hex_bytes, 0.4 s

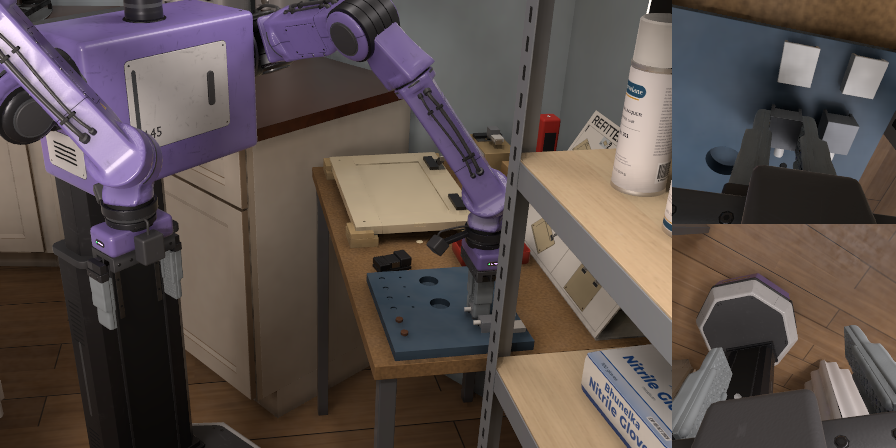R -258 568 915, 0 100 0, -67 0 -74, 94. L 251 729 1173, 0 100 0, 14 0 -99, 23. Base. Camera 1548, 0 44 90, 100 -1 0

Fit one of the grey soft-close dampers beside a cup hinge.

8008008008008008000008666AA50D800800800FF2800800800
